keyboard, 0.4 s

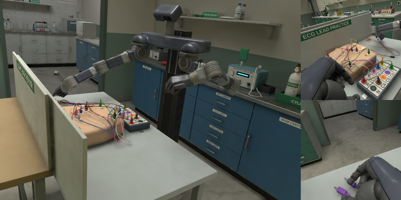R -602 545 1482, -71 71 0, 0 0 100, 12, tips 15 27 124, 15 66 125, 7 43 74, -10 41 65, -21 40 59. L 136 331 1118, -26 85 46, 96 21 17, 11, tips 15 -28 125, 15 -65 126, 7 -43 74, -10 -41 66, -21 -39 60. Base. Camera 590, 3 33 94, 100 -10 0

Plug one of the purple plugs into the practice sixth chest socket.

R> a2 f5 w1
